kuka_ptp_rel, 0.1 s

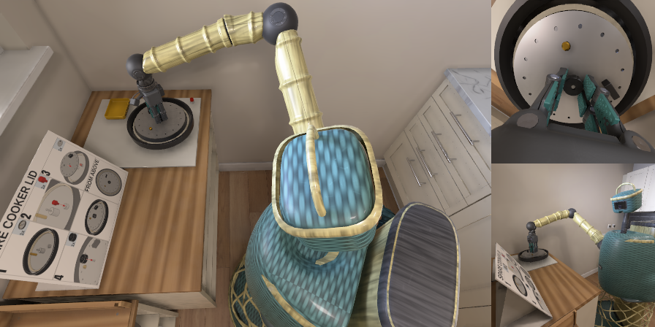R joints 138 36 37 96 -53 -72 -29, 773 -275 897, 0 -1 -100, 90 -44 0, 30. Torso joints 411. Base. Camera 117 228 1672, 24 -49 -84, -89 -46 1

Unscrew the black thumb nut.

PTP_REL {A1 -0.92, A2 0.64, A3 1.59, A4 -0.05, A5 -1.24, A6 -1.16, A7 -11.09}
GRIP(0.0)
